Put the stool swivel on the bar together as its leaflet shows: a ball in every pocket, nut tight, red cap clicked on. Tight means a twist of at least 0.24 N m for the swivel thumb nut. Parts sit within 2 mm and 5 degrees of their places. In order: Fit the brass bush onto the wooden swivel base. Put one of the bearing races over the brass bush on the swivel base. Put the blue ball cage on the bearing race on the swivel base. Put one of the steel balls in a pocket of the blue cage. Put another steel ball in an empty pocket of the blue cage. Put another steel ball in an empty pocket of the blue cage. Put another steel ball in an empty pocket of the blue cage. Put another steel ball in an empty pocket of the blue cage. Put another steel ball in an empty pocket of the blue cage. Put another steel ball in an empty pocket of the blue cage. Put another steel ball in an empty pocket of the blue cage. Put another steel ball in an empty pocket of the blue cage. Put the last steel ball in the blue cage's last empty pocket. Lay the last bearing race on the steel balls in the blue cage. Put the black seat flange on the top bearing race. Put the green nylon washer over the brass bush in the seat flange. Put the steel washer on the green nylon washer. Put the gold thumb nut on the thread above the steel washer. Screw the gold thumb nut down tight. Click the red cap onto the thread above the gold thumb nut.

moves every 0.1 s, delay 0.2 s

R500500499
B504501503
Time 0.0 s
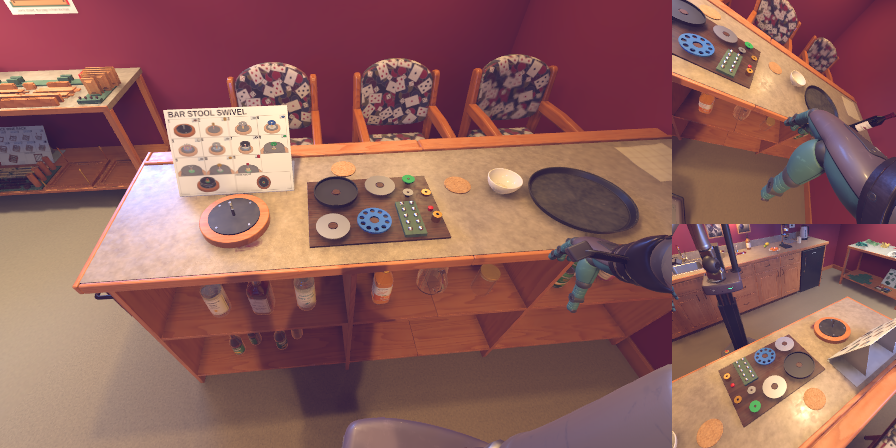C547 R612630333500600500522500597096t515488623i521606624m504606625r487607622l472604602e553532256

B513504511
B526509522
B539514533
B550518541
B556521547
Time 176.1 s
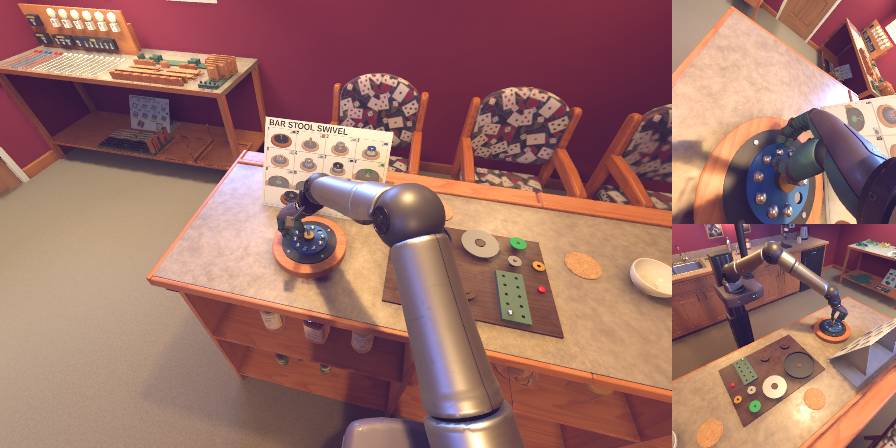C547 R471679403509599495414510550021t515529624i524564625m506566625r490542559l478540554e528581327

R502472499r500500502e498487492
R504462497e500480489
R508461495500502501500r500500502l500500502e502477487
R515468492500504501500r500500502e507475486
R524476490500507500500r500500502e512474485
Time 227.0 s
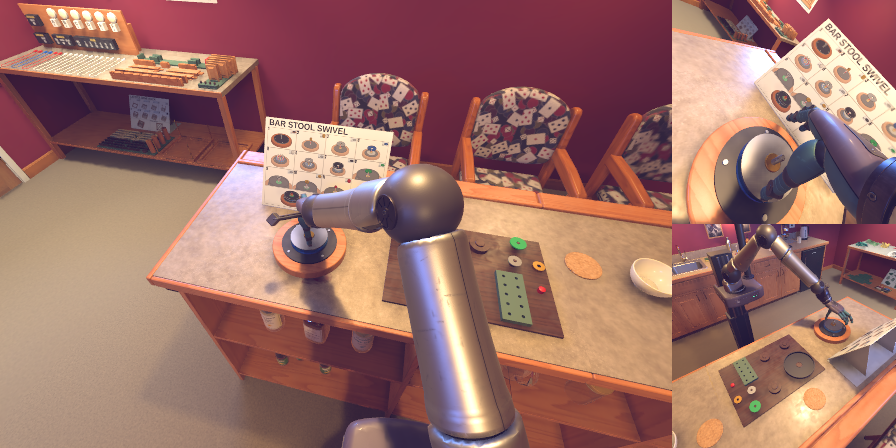C547 R480670406496599512476487596096t516487623i522615620m504640611r487613620l464617592e527566316

R534493499498503501500m500505497l499505495
R547499499497504501500m500505497e526494498
R557502499497505501500m500505497e532495499
R564504499496505500500m500505496l499501498e538497499
R566504498496505500500m500504496l499501498e544499500
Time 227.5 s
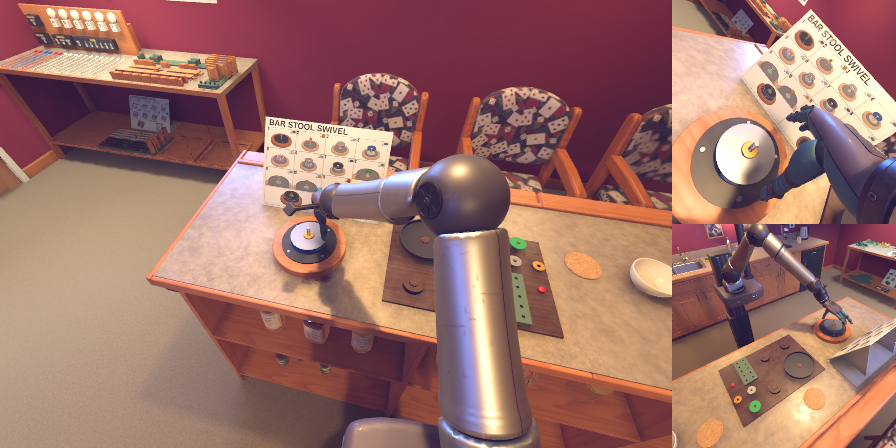C547 R494665407496599510480490597096t516487623i522615620m504649606r487613620l462624585e538561315

R567505498496505500500l499502497
R566504499496505500500m500503496
R566505499496505500500
R566504499496506501500l499502497
R566504499496506501500m500503496e548511493
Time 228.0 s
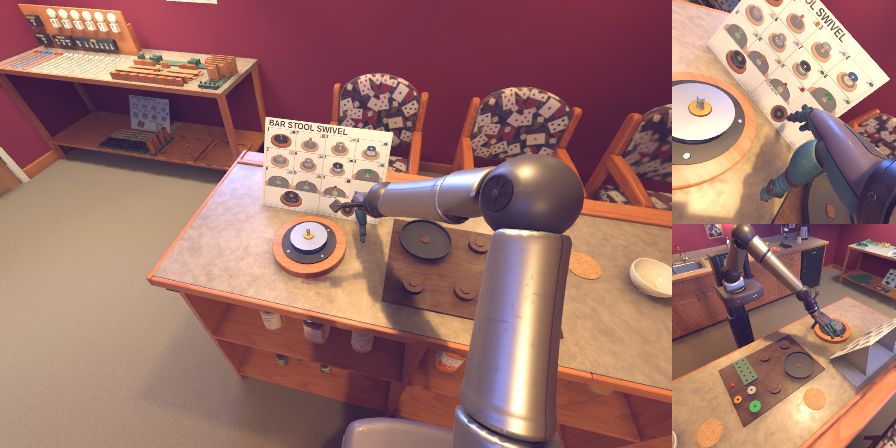C547 R522668406497600504487496599096t516487623i522615620m504653603r487613620l461624584e556561314

R566504499496506500500e546512492
R566504499496505500500e545514491
R564504499496505500500e544516490
R557505499497504500500e538517491
R547506499497504500500e530516493
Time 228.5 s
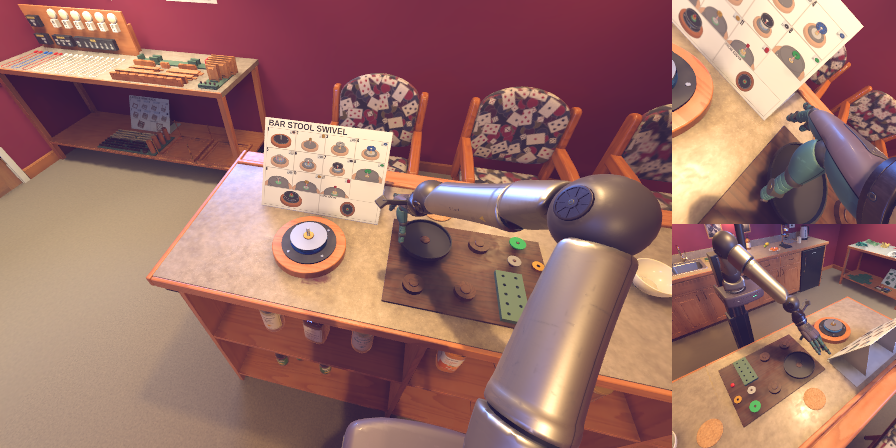C547 R550670406496600498496502600096t516487623i522615620m504656600r487613620l461624584e577566311

R534511499e520515498
R523517498e513514502
R513521499500501500500e506513506
R506522499e502512508
R502515499e499508507
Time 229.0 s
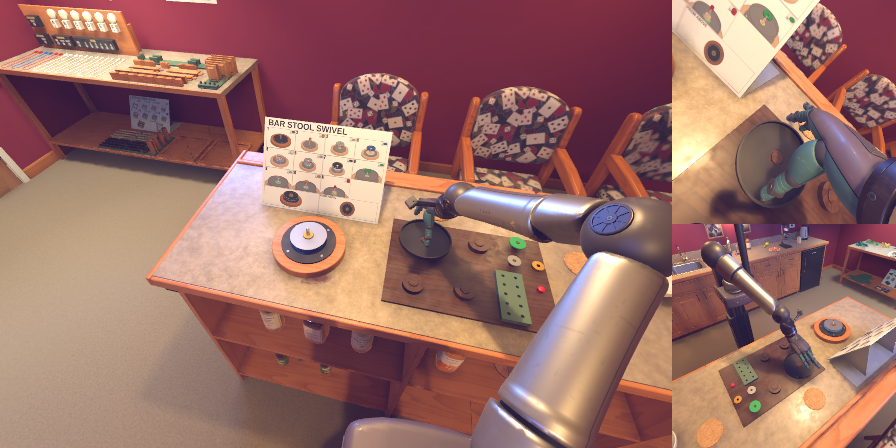C547 R568675406496600495500505600096t516487623i522615620m504656600r487613620l461625584e590572309

R500508498500500500500e498504504
hold
hold
hold
hold
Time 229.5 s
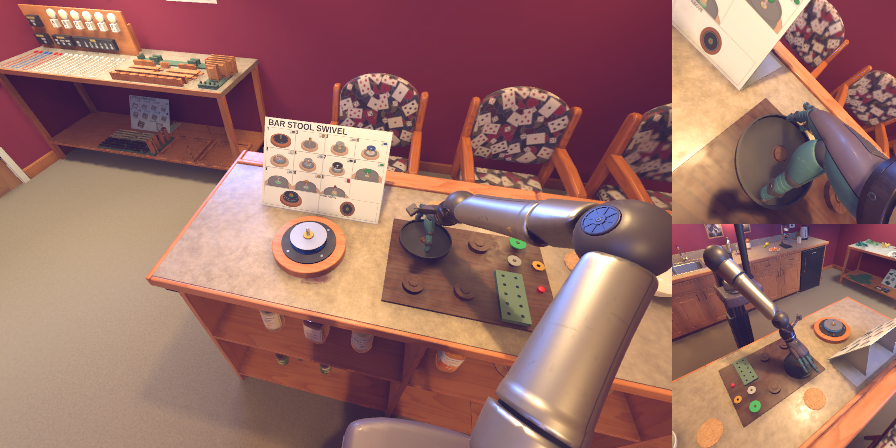C547 R569680406496600495501505600096t516487623i522615620m504656600r487613620l461625583e590575311

hold
R500499500
R499499500
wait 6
R503506499
R505512500
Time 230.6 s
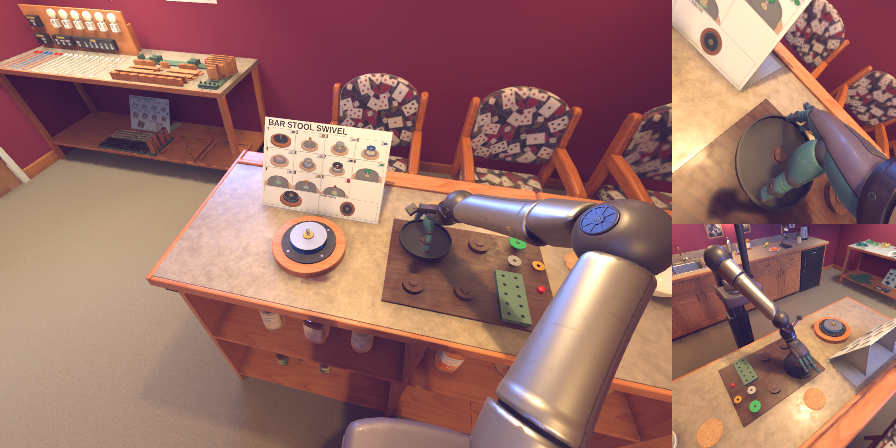C547 R568680406496600495501505600096t516487623i522615620m504656600r487613620l461625583e590575311

R505517500
R503515500
R501510499
hold
hold
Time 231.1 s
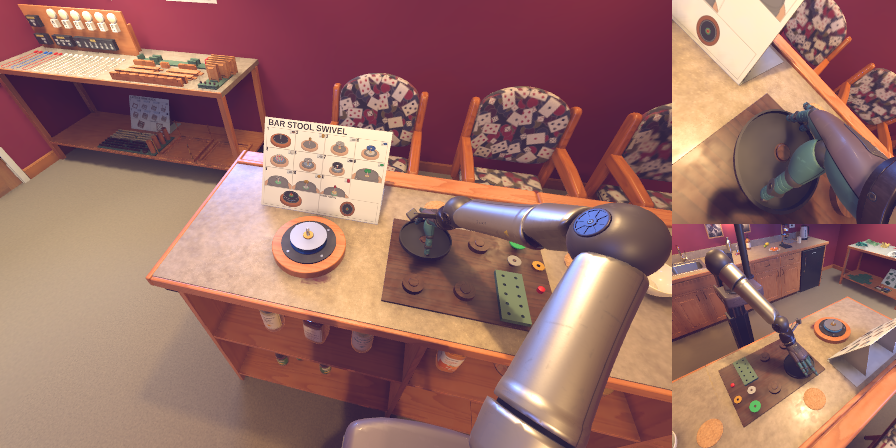C547 R570685406496600495501505600096t516487623i522615620m504656600r487613620l461625583e590578312

Rr499499501
Rr499498501
hold
Rr499498501
hold
Rr499498501
R500502498
Rr499498500
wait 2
Rt502492497i501505497r498513494
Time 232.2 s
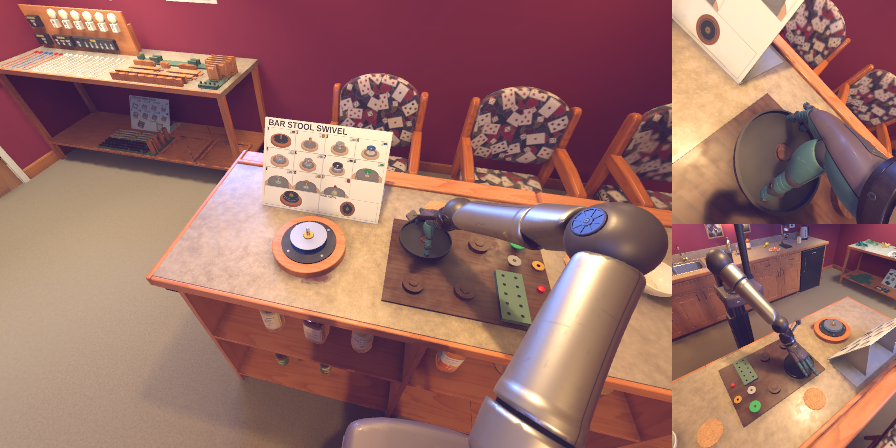C547 R570685407496600496501504600096t516487623i522615620m504656600r487612619l461625583e590578313

Rt503484493i502505497r497513494
Rt503483492i502505497m500501499r496513494
Rt504483491i502505497r496512493
Rt502483490r495512493
Ri502505497
Rt502482490m500499501r494512493
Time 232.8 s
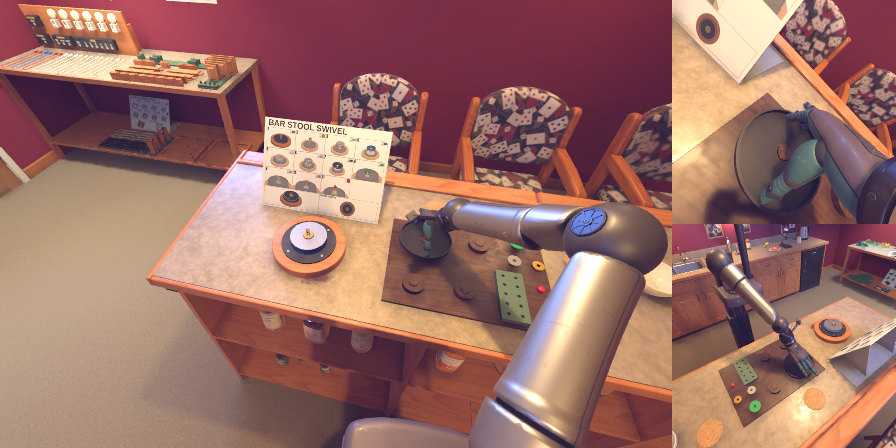C547 R570686406496600496501504600096t516484621i524617619m504656599r486617618l461625583e590578313

Rt501482490i501505497
Rt501481490m500499501
hold
hold
hold
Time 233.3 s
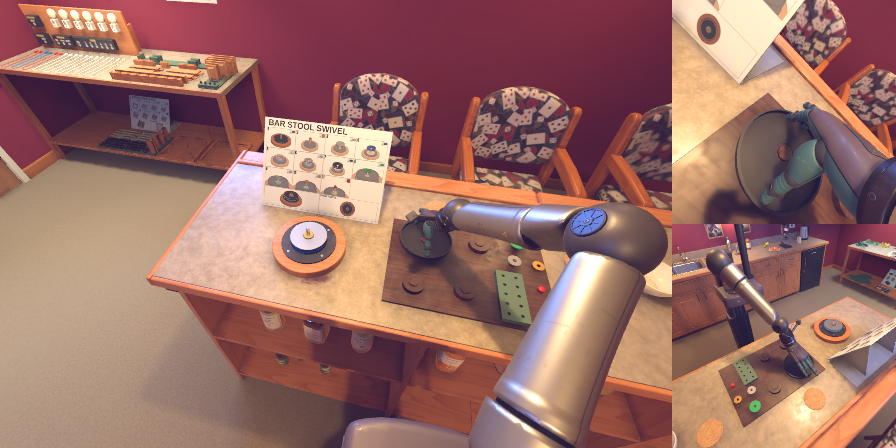C547 R570686406496600496501504600096t514484621i523617619m504655600r485617618l461625583e590578313

R500499499
hold
hold
R500498498
hold
R500496498
R500495499
R500494499
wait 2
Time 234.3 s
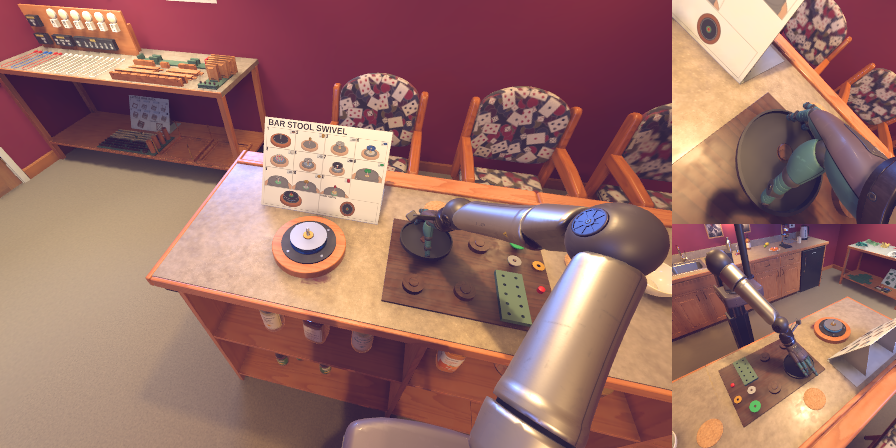C547 R569686406496600495501505600096t514484621i523617619m504655600r484616618l461625583e590578312

R500495499
R500496499
hold
hold
R500492499
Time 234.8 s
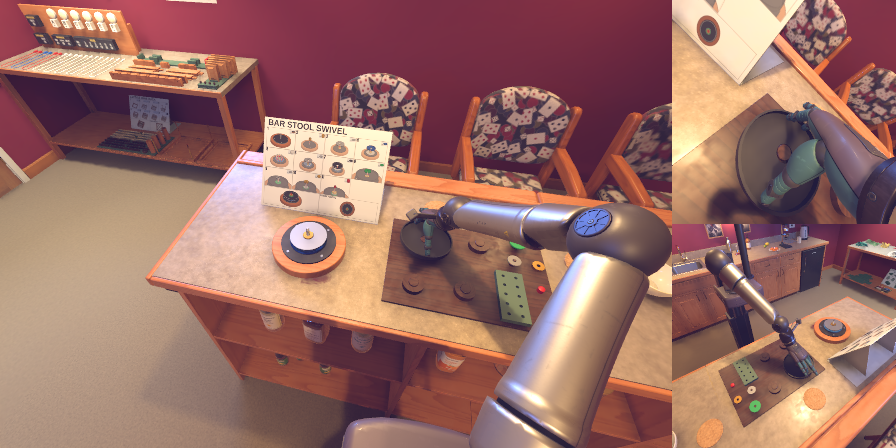C547 R569685406495600495501505600096t514483621i523616620m504655600r483616618l461625583e590578312

R500485499
R499474499
R498467498t508486493i500505497m500498502r502510494e501487490
R493470497t505498499i500505497r504506496e498486492
R487475498500499500500t502500500e494488495
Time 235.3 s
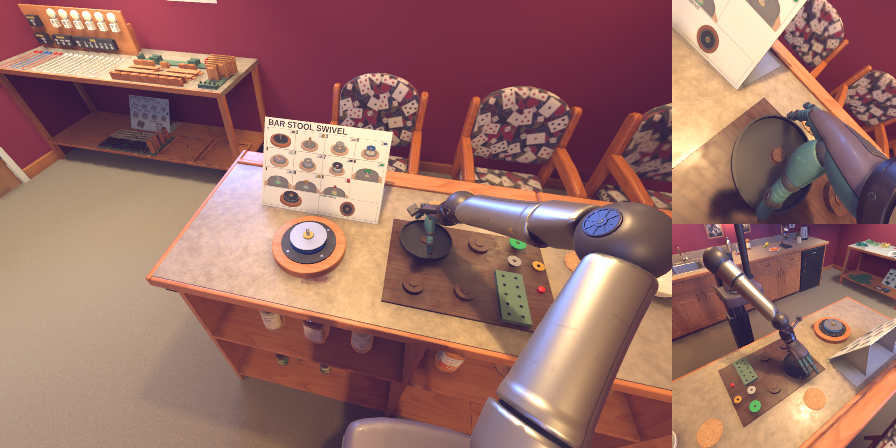C547 R569679406496600495501505600096t516468613i524620618m504655600r480628611l461625583e591576310

R476484498500498500500t499500500r501503498e489490500
R465488498500496500500i500505497e482490504
R452492497500495500500i500505497r500501500
R443492497500494499500i500505496
R437492496500494499500i501505496
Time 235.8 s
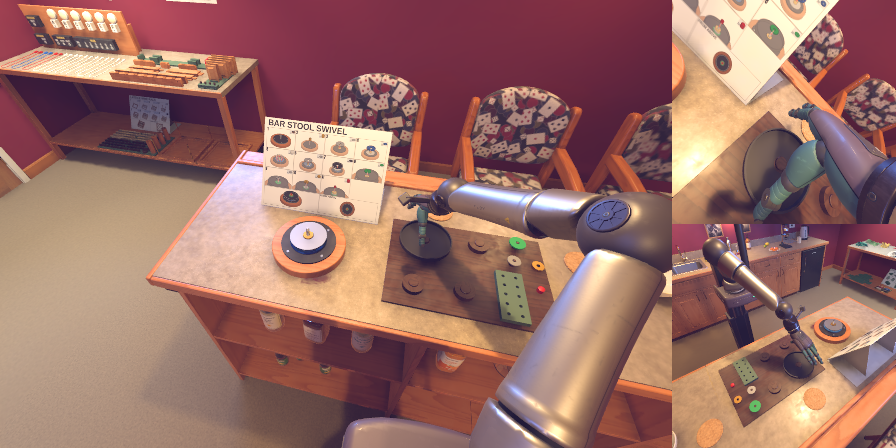C547 R560670406496600495498505600096t519468614i524625614m504653602r484634607l461625583e587570309

R436492496501494499500i501506495
R436492496501494499500e465492510
R436492496501494500500e464494510
R436492496500494500500e465496510
R437492496500494500500
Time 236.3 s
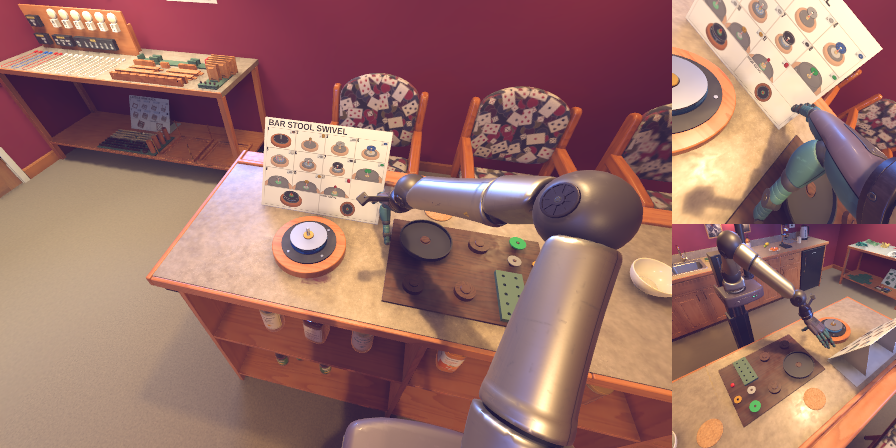C547 R533667405498600495489504599096t519468614i525633608m504653602r484634608l461625583e574565313

R437492496501494499500
R436492496501493499500
R436492496501493499500e467505509
R437492496501494500500e467507509
R443492496501494500500e469507508
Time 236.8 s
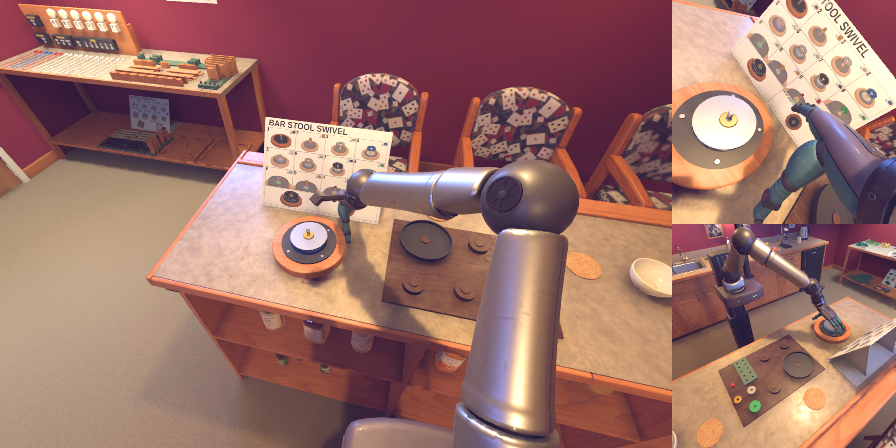C547 R505664404499600496479504598096t519468614i525634608m504653602r484634608l461625583e559565317

R450494496501495500500
R463498497500496500500
R474504498
R486510498500499500500
R493514499
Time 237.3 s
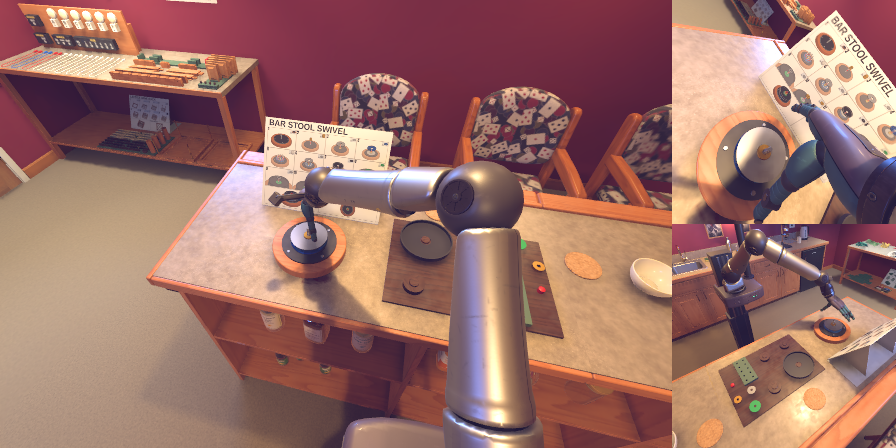C547 R483662403500600496472504596096t519468614i525634608m504653602r484634608l461625583e547568321

R498512498
hold
hold
hold
hold
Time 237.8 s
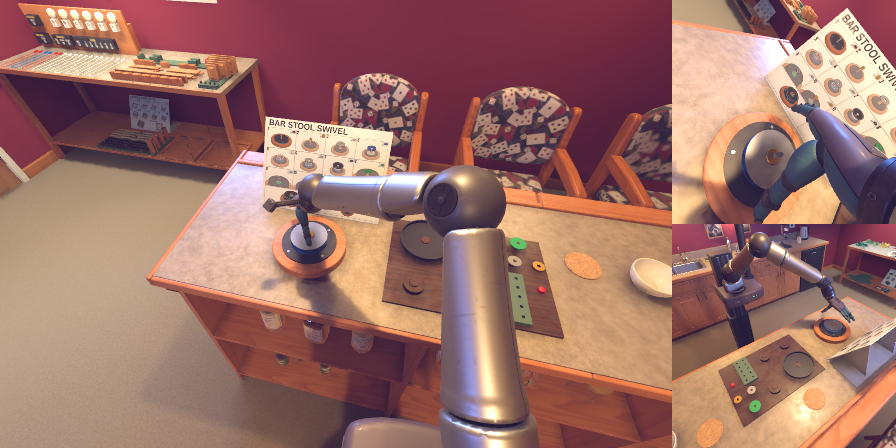C547 R479667403500600496471504596096t519468614i525634608m504653602r484634608l461625583e543571322

hold
R502498499
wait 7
Rt499505503i498494505r502488508
Rt498515508i498495504
Rt498518509i498494505r502488508
Ri499493505r501489505
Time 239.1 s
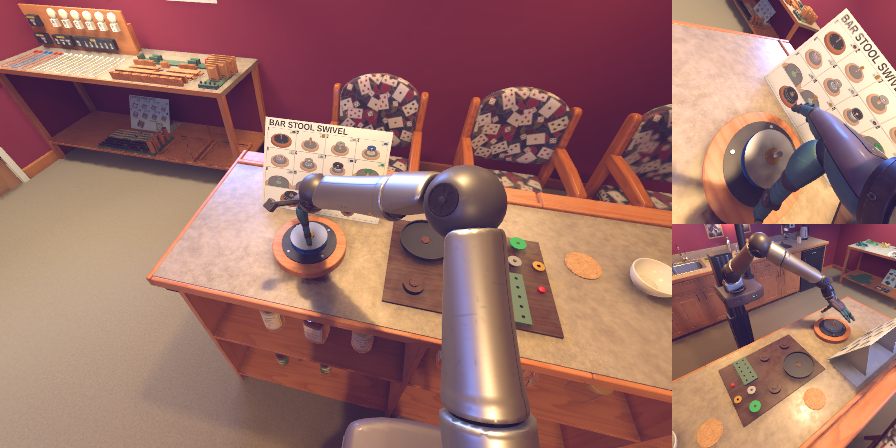C547 R480666403500600496471504596096t519469614i525633608m504653602r484632610l461625583e544570322

Ri500493505
Ri500491506r501494502
Ri500492505r501497501
hold
Rr500499500
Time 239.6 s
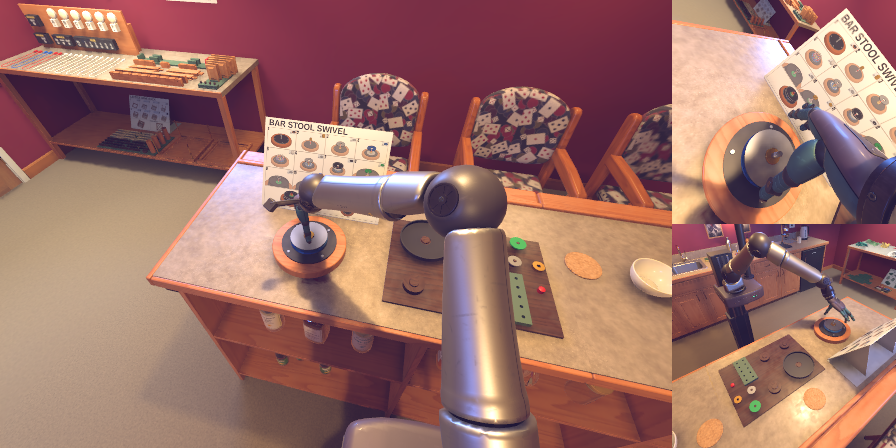C547 R480666403500600496471504596096t517487623i523621617m504653602r487614619l461625583e544570322

hold
Ri500501499
hold
hold
R502491498
R505485498i500504498
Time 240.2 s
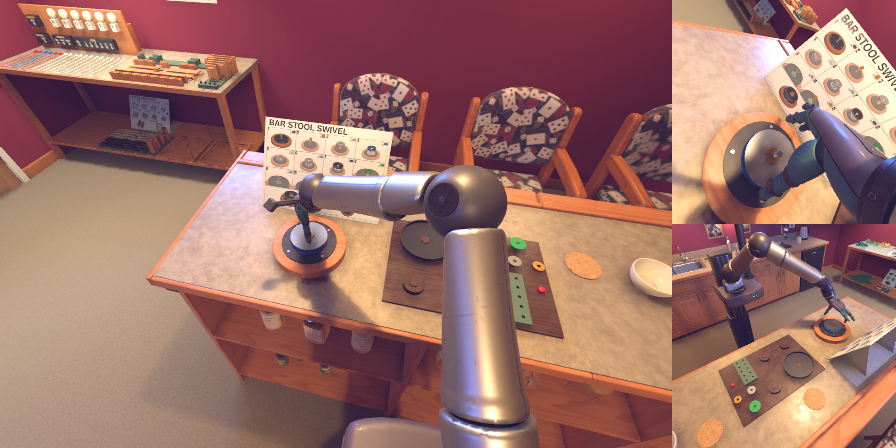C547 R480666403500600496471504596096t517487623i522613621m504653602r487613619l461625583e544570322

R511484499
R520490499500502500500
R533497500500503500500e515493494
R545501501500505501500e521492493
R556504501500505501500e527492492
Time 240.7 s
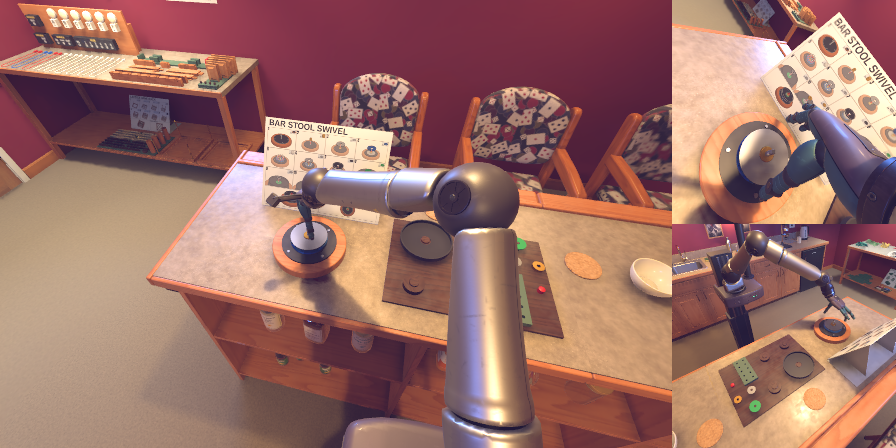C547 R483662403500600496472504596096t517487623i522613621m504653602r487613619l461625583e547568321

R562505501499506501500e531494492
R565505501499506501500
R565505501499506500500
R564505501500506501500
R564505501500506500500
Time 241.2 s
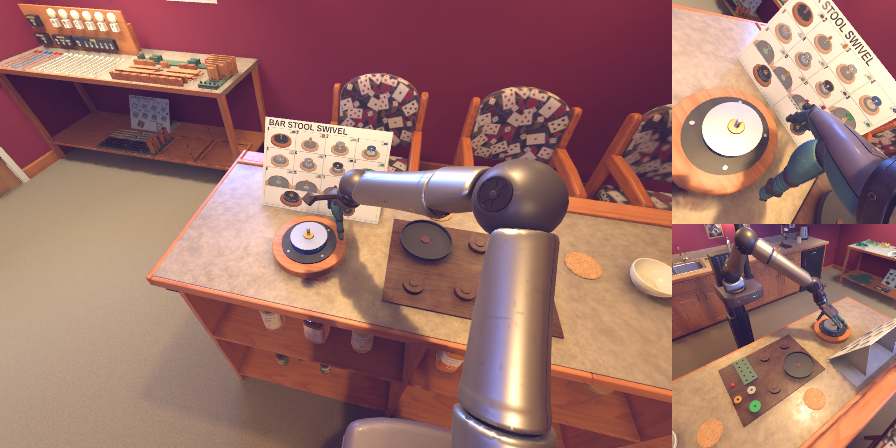C547 R506664404499600496480504598096t517487623i522614621m504653602r487613619l461625583e558565317

R564505500499507501500e532502491
R564505501499507501500e531504491
R565505501499507501500e532506491
R565506501500506500500
R564505501500506500500
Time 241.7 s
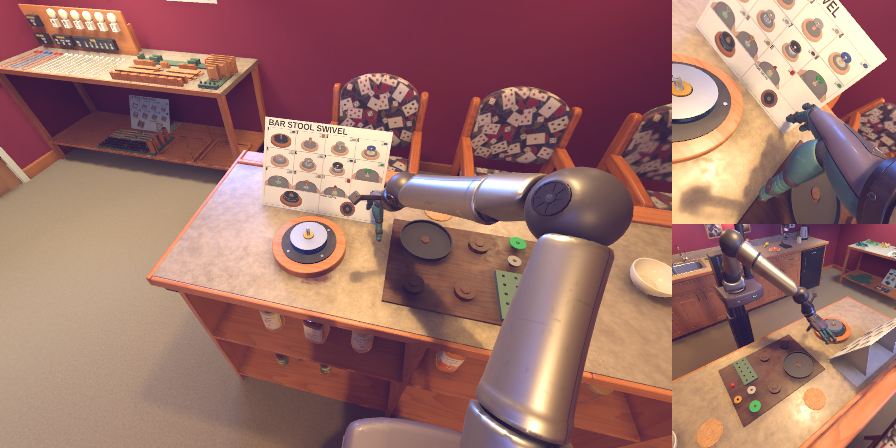C547 R534666405497600495489505599096t517487623i522614621m504653602r487613619l461625583e572565313

R562505501500506500500
R555506501500505501500
R545507500500504501500e523512495
R532512499500503501500e514511499
R521517500500502500500e507511504
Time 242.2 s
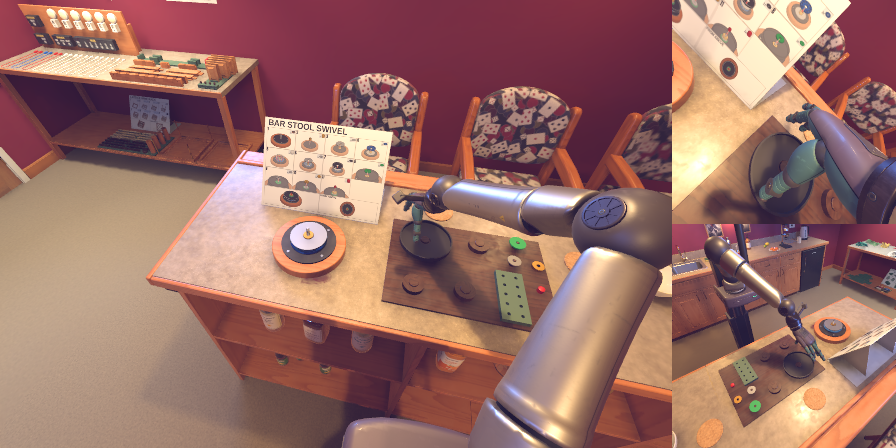C547 R561669406496600495498505600096t517487623i522614621m504653602r487613619l461625583e587569308

R511522499e504513507
R506522499
R502515499
hold
hold
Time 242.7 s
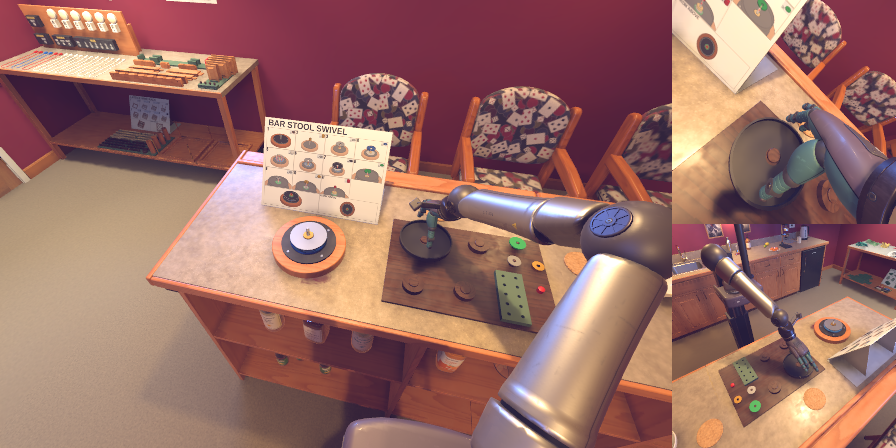C547 R570677406495600495501505600096t517487623i522614621m504653602r487613619l461625583e591574309

R500499499500501500500
hold
hold
hold
hold
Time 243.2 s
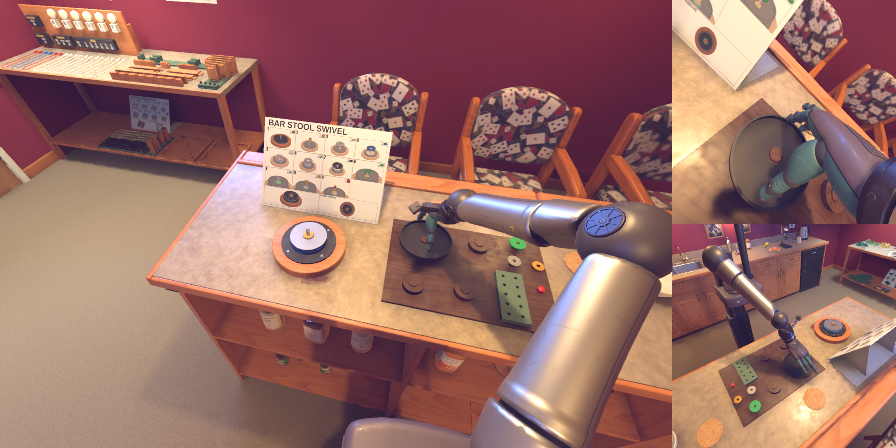C547 R570679406495600495502505600096t517487623i522614621m504653602r487613619l461625583e591575310

hold
hold
hold
R499499499
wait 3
R500507497
R500515496
R499520496
R499518498
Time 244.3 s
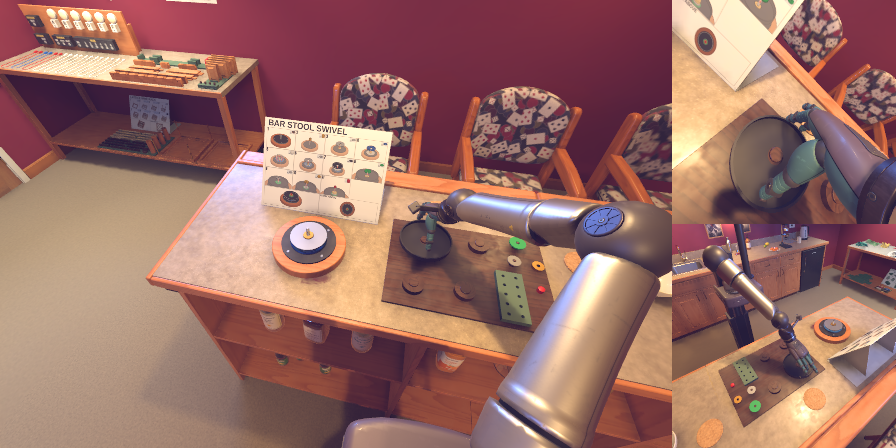C547 R570679406495600495502505600096t517487623i522614621m504653602r487613619l461625583e590575310

R500511498
hold
hold
Ri500503499r499499501
R500501499i500505497r499498502
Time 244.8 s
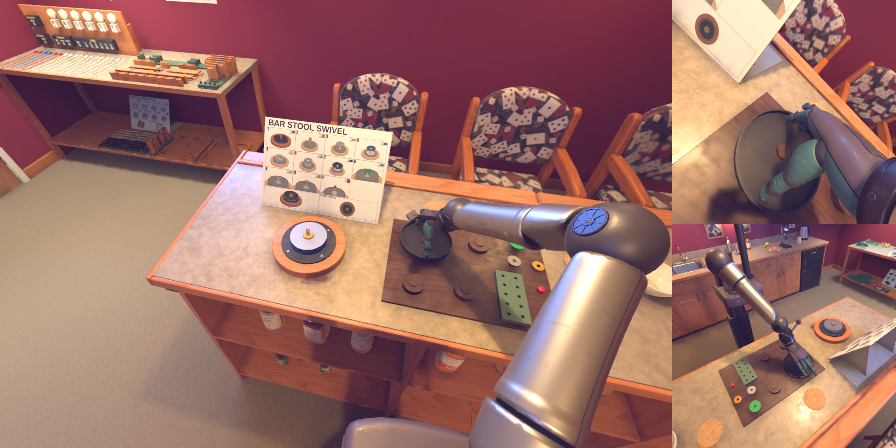C547 R570685406495600495502505600096t517487623i522614621m504653602r487613619l461625583e590577313

Rr498497502
Ri500501500r498497502
Ri500497502r498496502
R501502499i500495503r498496501
Ri500495503r498497500
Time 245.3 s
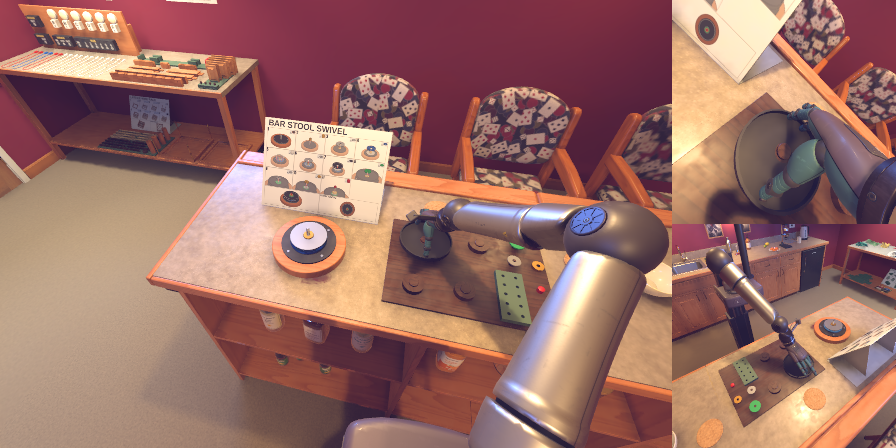C547 R570685406496600496502504600096t517487623i522617619m504653602r487613620l461625583e589577313

Ri500499500r498500499
Ri500502499r498500499
Ri500505497r499501499
Rt501489496i501509496r498508496
Rt502483492i502505497r497513494
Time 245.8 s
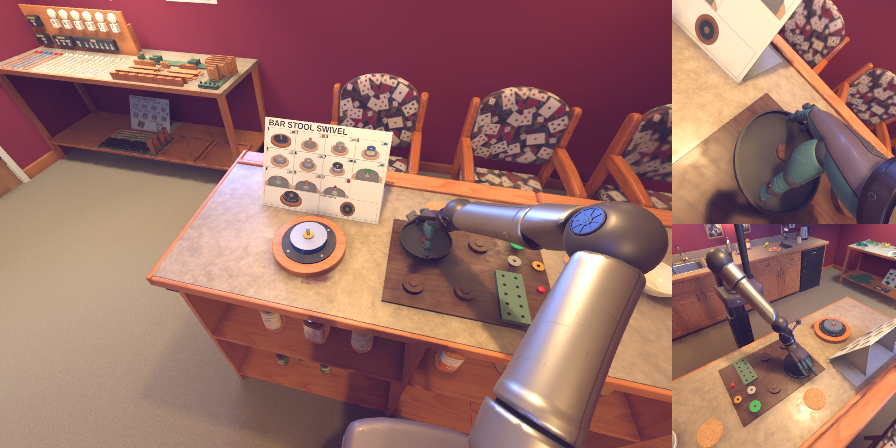C547 R570685406496600496502504600096t517487623i522614621m504653602r486612619l461625583e589577313

Rt502483492i502506496r497513494
Rt504484492i503505497r496512493
Rt508483491i504505497r495512493
Rt511483491i505506496r494512493
Rt512482490i505507495r493512493
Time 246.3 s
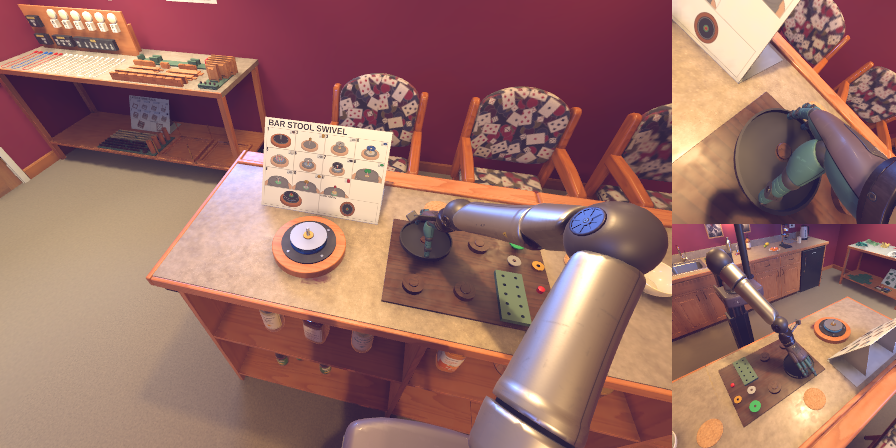C547 R570686406496600495502505600096t517483621i523618618m504653602r486616618l461625583e590578313

Rt512481489i503509494r492512493
Rt512481489i501512493
hold
hold
Rt510480489i499510493r501513493
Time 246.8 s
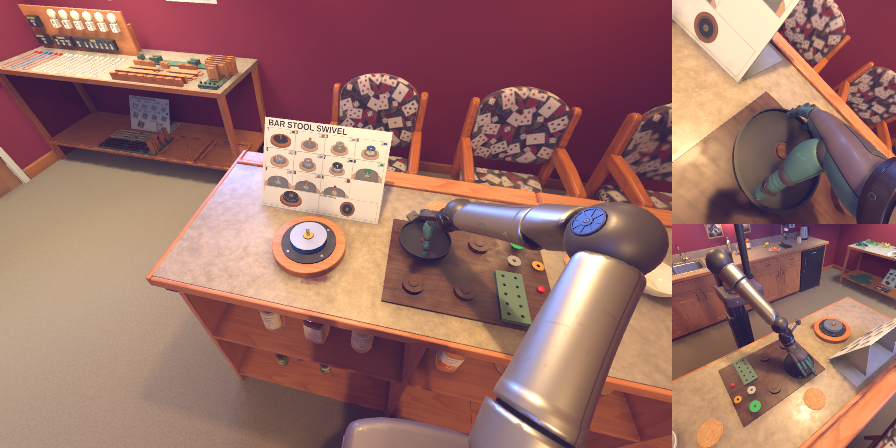C547 R570686406496600495502505600096t524485622i526620616m504653602r484615617l461625583e590578313

Rt513480488i498510494r503513493
Rt515479487i497510493r504513493
Rt514478486i496511492r504513493
R498500499t513478485i496505496r501513493
R499499499t510477486i498505497r496512493
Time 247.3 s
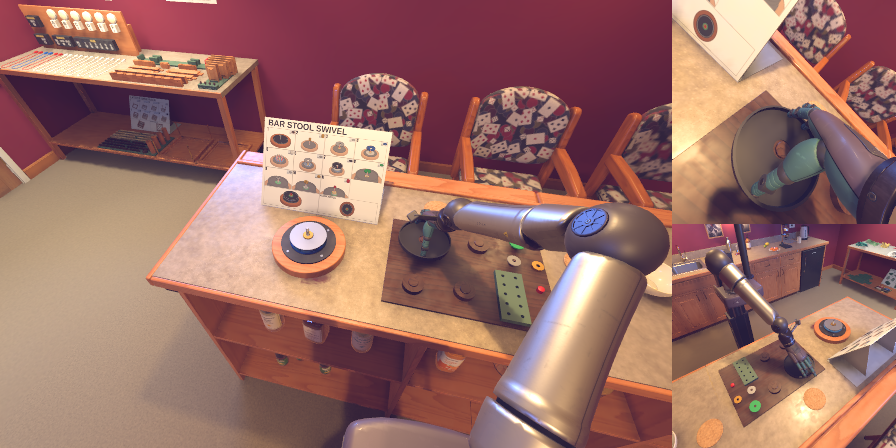C547 R570686406496600495502505600096t530487623i524621617m504653602r487616617l461625583e590578313

hold
Rt506479488i505505497r490512493
R498497498t504478488i508505497
Ri509504497r490512494
R499495499t503477487i509504497r490512493
